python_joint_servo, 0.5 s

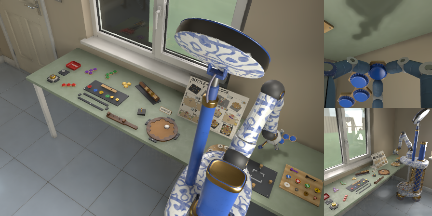R joints 4 30 -16 140 -10 -34 -36, 507 -143 161, 66 -21 -72, 67 59 45, 30, tips 0 -24 133, 20 11 133, -19 11 133. Torso joints 576. Base. Camera -763 -34 1352, 64 34 -69, 52 -85 6
arm.servo_j([0.062, 0.528, -0.271, 2.436, -0.168, -0.587, -0.624])
arm.gripper.move(0.030)
arm.move_thumb(0.000, -0.024, 0.133)
arm.move_index(0.020, 0.011, 0.133)
arm.move_middle(-0.019, 0.011, 0.133)
torso.move(0.576)
base.move(0.000, 0.000, 0.000)

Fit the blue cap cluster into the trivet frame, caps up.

arm.servo_j([0.020, 0.337, -0.040, 2.444, -0.377, -0.027, -0.676])
arm.gripper.move(0.015)
arm.move_thumb(0.000, -0.014, 0.127)
arm.move_index(0.006, 0.003, 0.124)
arm.move_middle(-0.005, 0.003, 0.124)
